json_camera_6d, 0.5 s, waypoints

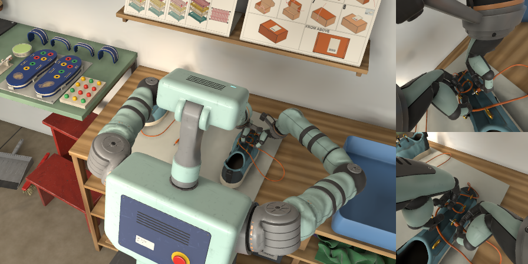R 203 57 1439, -63 72 29, 17 -23 96, 0, tips 15 31 91, 16 45 92, 6 38 52. L 173 27 1435, -1 81 59, -36 55 -75, 5, tips 15 -26 91, 15 -52 91, 6 -36 62. Base. Camera 1123, 5 -72 -70
{"right": {"position": [0.203, 0.057, 1.439], "rotation": [-0.760, -0.650, -0.022, 0.170, -0.231, 0.958], "gripper": 0.000, "thumb": [0.015, 0.031, 0.091], "index": [0.016, 0.045, 0.092], "middle": [0.006, 0.038, 0.052]}, "left": {"position": [0.173, 0.027, 1.435], "rotation": [0.932, 0.223, -0.285, -0.362, 0.547, -0.755], "gripper": 0.005, "thumb": [0.015, -0.026, 0.091], "index": [0.015, -0.052, 0.091], "middle": [0.006, -0.036, 0.062]}, "base": [0.000, 0.000, 0.000]}

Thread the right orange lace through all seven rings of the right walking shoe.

{"right": {"position": [0.202, 0.056, 1.437], "rotation": [-0.767, -0.642, -0.006, 0.177, -0.220, 0.959], "gripper": 0.000, "thumb": [0.018, 0.047, 0.080], "index": [0.020, 0.029, 0.080], "middle": [0.006, 0.038, 0.052]}, "left": {"position": [0.175, 0.034, 1.437], "rotation": [0.931, 0.223, -0.288, -0.365, 0.547, -0.754], "gripper": 0.005, "thumb": [0.014, -0.027, 0.091], "index": [0.015, -0.053, 0.092], "middle": [0.006, -0.036, 0.062]}, "base": [0.000, 0.000, 0.000]}
